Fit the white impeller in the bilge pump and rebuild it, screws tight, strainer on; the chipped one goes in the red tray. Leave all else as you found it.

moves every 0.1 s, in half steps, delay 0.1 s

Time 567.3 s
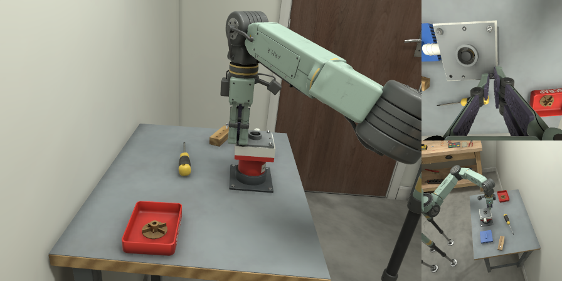C525 R522584436500600500465500406008e571543364

R502502502500570500500
R500502500500526500500
hold
R500502500500492500500
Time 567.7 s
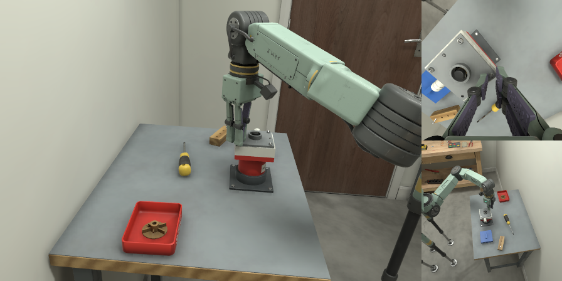C525 R522584437500600500429500430015e570545364

R500500498500450500500
R498500496500404500500
R496500496500382500500
R498500494500378500500e520456500
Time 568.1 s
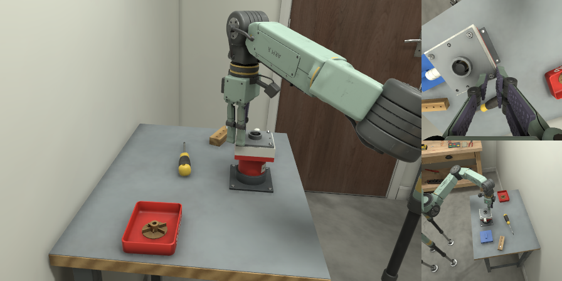C525 R522584436500600500469500405015e572540364

R500500494500380500500
R502500494500378500500e518468498
R502500494502380502500e510492494
R504500494500378502500e508498494
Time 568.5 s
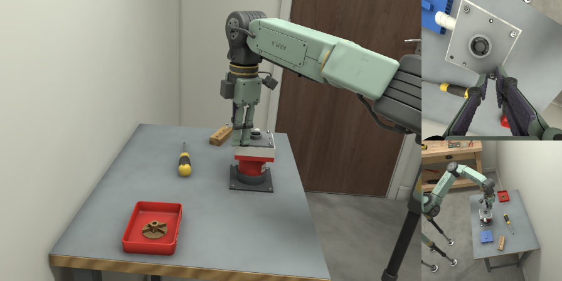C525 R522584435500600499545500411015e575534364

R506500496500378500500e504502496
R506500498500378500500e504496498
R506500498500380500500e504498496
R506500500500380500500e504498496
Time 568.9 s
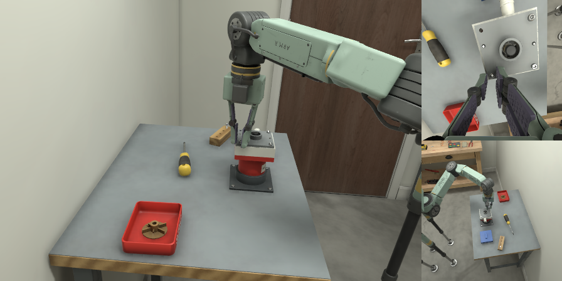C525 R523584434500600500598500480015e577534363

R506500502500380502500e502502496
R506500504500376502500e500506496
R506500504502378500500e500500500
R504500504502378500500e500498502
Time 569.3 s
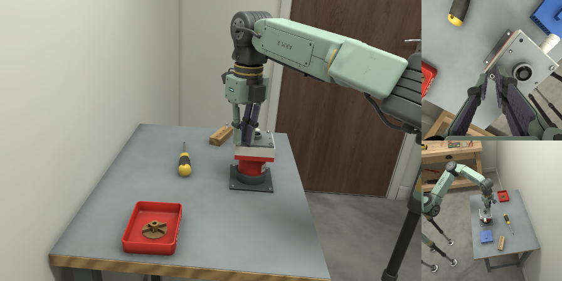C525 R524584435500600500569501572015e577534362

R502500506500380500500e500494504
R502500508500380500500e494504504
R500500506500378500500e494502504
R498500506500378500500e492506504
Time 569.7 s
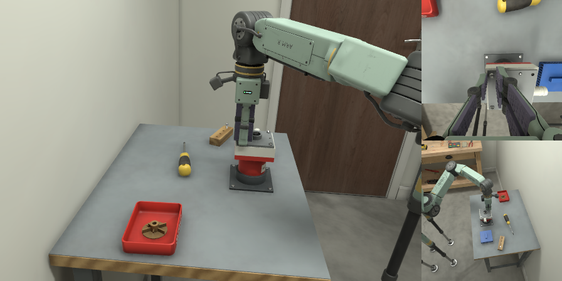C525 R525584436500600500499500600015e577534363

R496500506500378500500e496496506
R496500506500380500500e496502504
R496500504500378502500e498496506
R494500502500376502500e496502504
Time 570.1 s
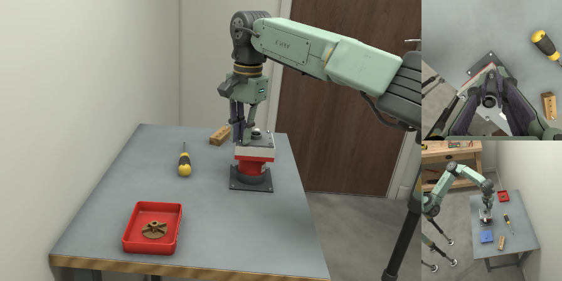C525 R524584437500600500422500562015e576534364

R494500500500378500500
R494502500500388500493e508474508
R496500500500428500500
hold
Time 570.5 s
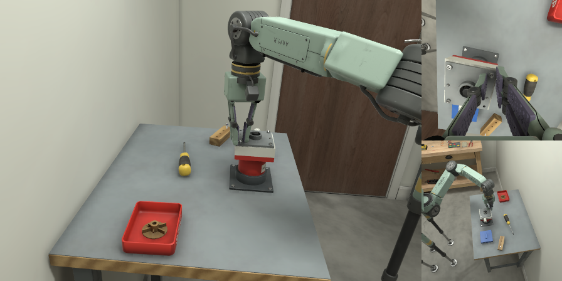C525 R523584437500600499404500472014e576530365

hold
R500500500500500500497
hold
hold
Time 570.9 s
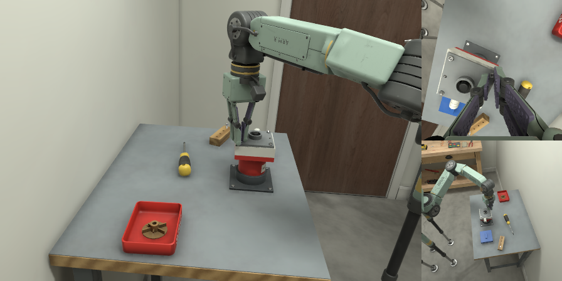C525 R523584437500600500405500468008e577530365

R502500500500550500500
R504500500500600500500
R506500498500620500500
R504500498500620500500e484546490
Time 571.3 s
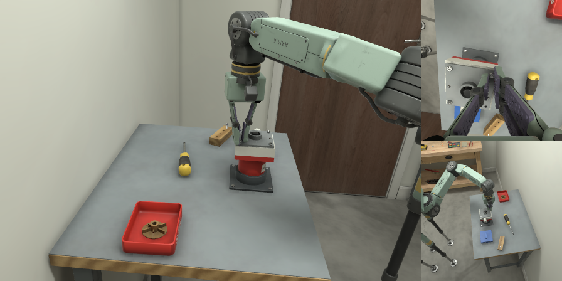C525 R523584437500600500401500513008e575535364

R504500496500622500500
R502500496500618500500
R502500494500620500500e500512496
R500500494500620500500
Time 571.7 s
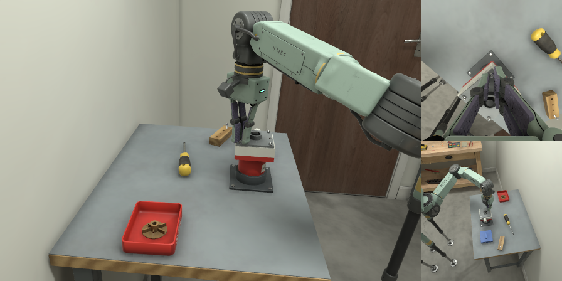C525 R525584437500600500449500586008e573542362

R498500494500620500500e504500496
R498500494500624500500e504498496
R496500494500622500500e504494498
R494500494500622500500e502500498
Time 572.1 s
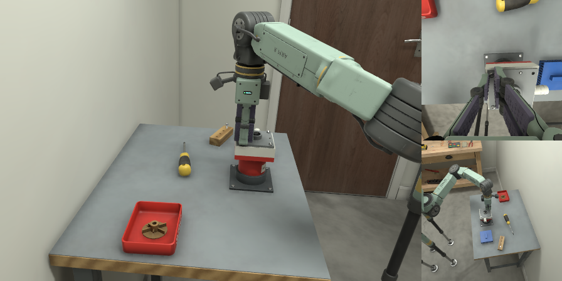C525 R525584435500600500524500597008e573542362

R494500496500620500500e500500500
R492500498500620500500e500500500
R492500498500620500500e500496502
R492500500500622500500e500496502
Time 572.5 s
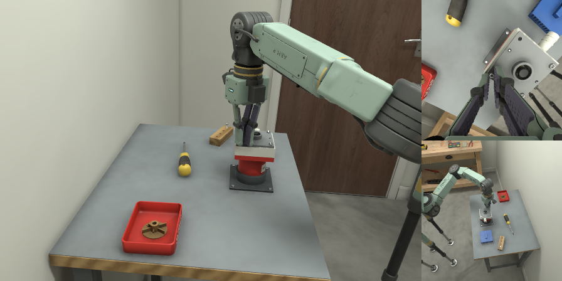C525 R524584434500600500591500542008e573543361

R492500502500622500500e494504504
R492502504500624500500e498496504
R494502504500622500500e494504504
R494502506500620500500e498496504
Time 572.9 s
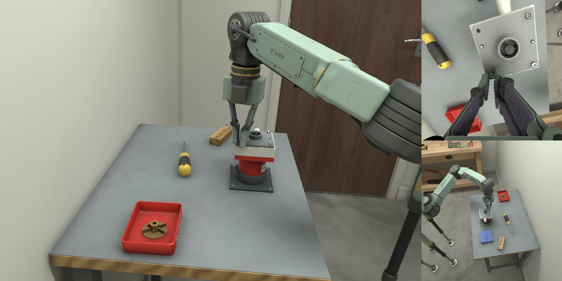C525 R522584434500600500589500454008e573542362

R496502506500618500500e496500504
R498502506500622500500e494506504
R498502506500622500500e496500504
R500502506500622500500
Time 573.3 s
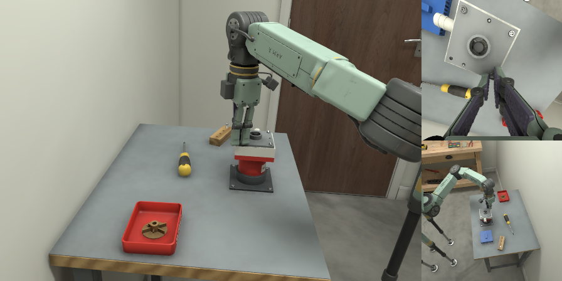C525 R522584436500600500510500400008e572543363

R502502506500622500500
R502502506498614500507
R502502504498572500500
R500502500500526500500
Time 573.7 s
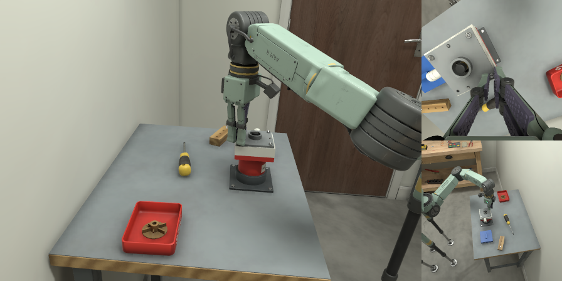C525 R522584437499600500433499426010e569548364

hold
R500502500500492500500
R500502498500450500500
R498500496500404500500e514468498
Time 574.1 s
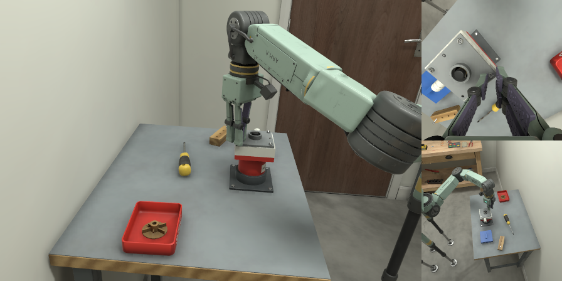C525 R522584437499600500430500428015e569548364

R498500494500382500500
R498500494500376500500
R500500494500378500500
R502500494500380500500
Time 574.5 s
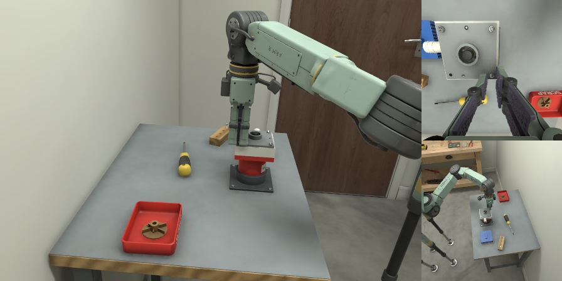C525 R522584436500600500502500400015e572541363

R502500494500380500500
R504500494500378502500e514480496
R504500496500376502500
R506500498502376502500e504502494
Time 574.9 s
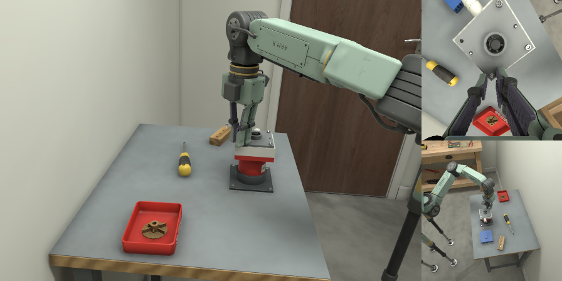C525 R522584434500600499585500448015e577533363

R506500498502380500500
R506502500500380500500e502504496
R506500502500380500500e502496500
R506500504500380500500e500504498
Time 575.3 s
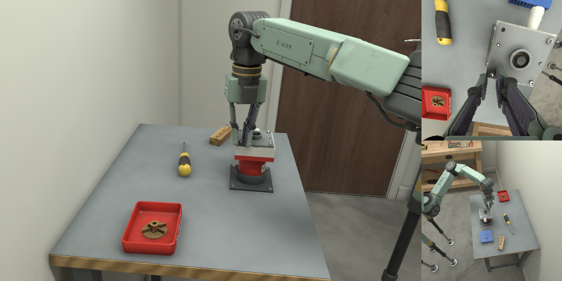C525 R524584434500600500594500534015e577533362

R506500502500378500500e502498500
R504500506500378500500e496506500
R502500506500380500500e494504502
R500500506500378502500e496502502
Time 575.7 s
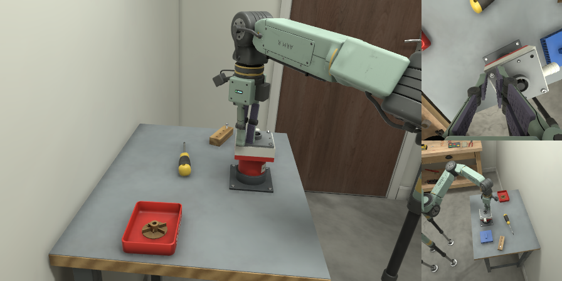C525 R525584435500600500543500590015e577534362

R500500506500378502500e494508502
R500500508500380500500e496498506
R496500506500380500500e494500506
R496500504500380500500e498494506
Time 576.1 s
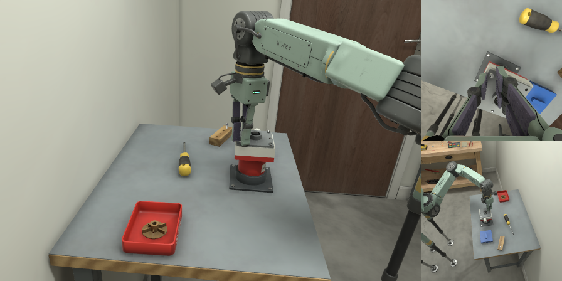C525 R525584436500600500455500590015e576534363

R494502504500378500500e496500504
R494500502500378500500e498496504
R494500502500378500500
R494500500500386502493
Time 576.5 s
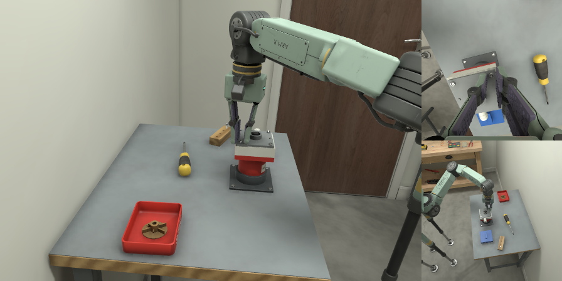C525 R523584437500600500402500521015e575533364

R496500500500428502500
R498500500500472500500
hold
R500502500500500500497
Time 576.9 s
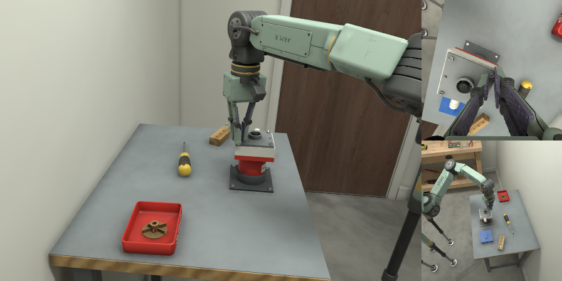C525 R523584437500600500406500467008e577528366

hold
hold
hold
R502502500500550500500e492526492
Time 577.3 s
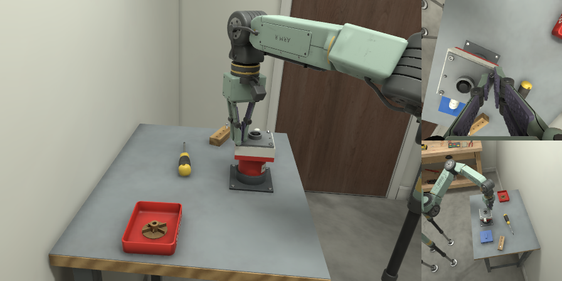C525 R523584437500600500406500467008e577528366

R504502500500600500500
R506502498500622500500
R506502498500622500500
R504502496500624498500
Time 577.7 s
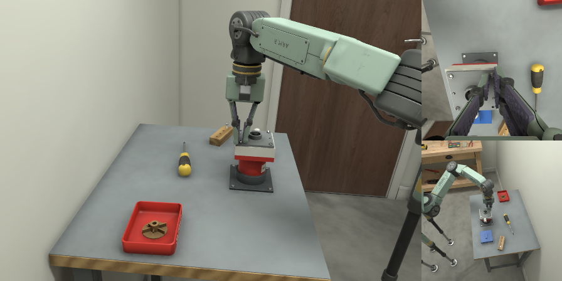C525 R524584437499600500406500535008e575536364

R504502496500620498500e484546492
R502502494500622500500e490532494
R500502494500622500500e500512494
R498502494500622500500e504500496
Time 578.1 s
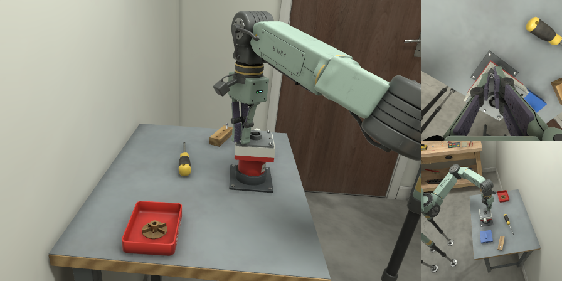C525 R525584436500600500458500591008e573542362

R498502494500620500500e506496496
R496502494500620500500
R494502494500622500500e502502498
R494502496500622500500
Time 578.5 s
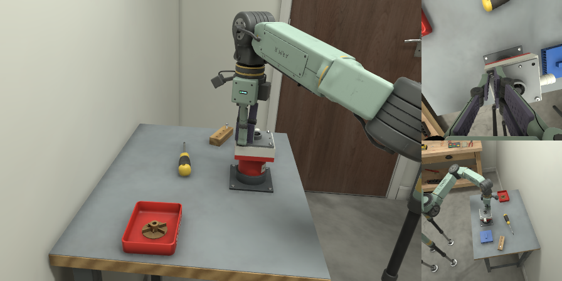C525 R525584435500600500545500589008e573543361

R494502496500620500500e500496502
R492502498500622500500e498498502
R492502500498622500500e500488504
R492502502498622500500e496500504
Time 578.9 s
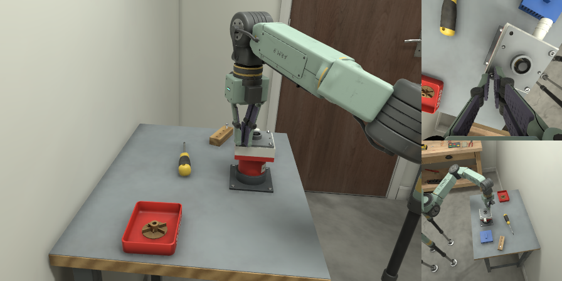C525 R524584434500600500598500521008e573543361

R492502502500622500500e498498504
R494502504500622500500e496502504
R494502506500620500500e494504504
R496502506500622500500e496496506
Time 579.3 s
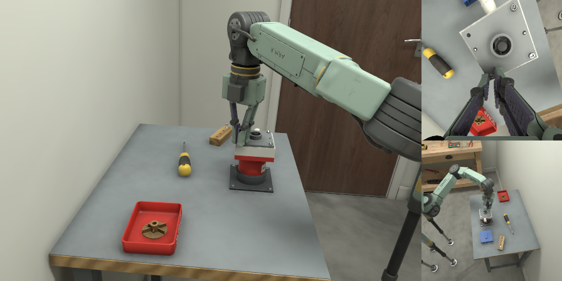C525 R522584434500600500577500436008e573542362

R498502506500622500500
R498502506500622500500e496500506
R500502506500622500500e496498506
R502502506500622500500
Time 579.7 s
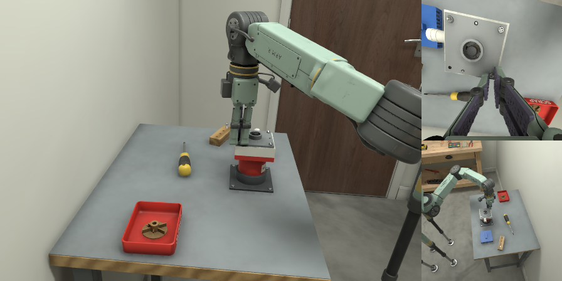C525 R522584436500600500498500400008e572543363

R502502506500614500500
R502502504500574500500
R500502500500526500507
hold
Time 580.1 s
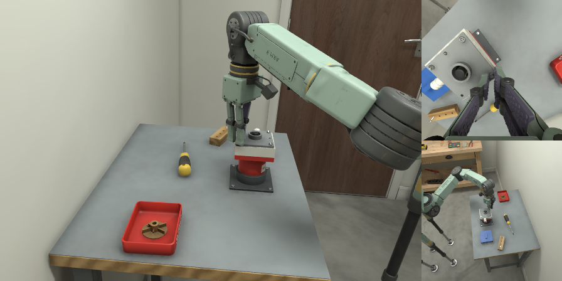C525 R522584437500600500429500429008e570547364

hold
hold
R502502502
hold
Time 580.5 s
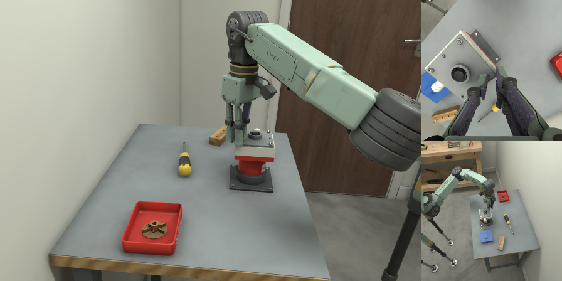C525 R522584437500600500429500430015e570547364

hold
R502482502
R502464508500492500500
R499460536500468500500
